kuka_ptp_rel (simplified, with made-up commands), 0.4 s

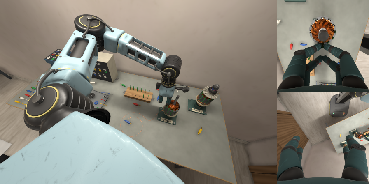R joints 24 144 5 92 -34 115 95, 273 -388 589, 0 0 -100, 0 100 0, 112, tips 19 -66 131, 19 66 131, -19 66 131, -19 -66 131. L joints 102 47 -112 118 -89 69 -86, 413 136 179, 3 -9 -100, -91 -42 1, 2, tips 19 9 131, 19 -10 131, -19 -6 130, -19 6 130. Torso joints 777. Base. Head 42 54. Camera 107 48 648, 43 39 -81, 67 -74 0

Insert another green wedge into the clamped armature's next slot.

L: PTP_REL {A1 -0.97, A2 -0.27, A3 -0.54, A4 -0.34, A5 -1.09, A6 -0.87, A7 0.16}
L: GRIP(0.0)
